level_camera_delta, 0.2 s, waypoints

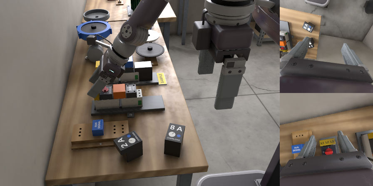R -162 492 662, -62 78 -6, -8 1 100, 63. L 127 275 371, 0 100 0, 8 0 -100, 94. Base. Camera 590, -2 62 78, 100 3 0

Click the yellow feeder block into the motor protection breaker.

R503501500500500498501 L500500500 B500500500
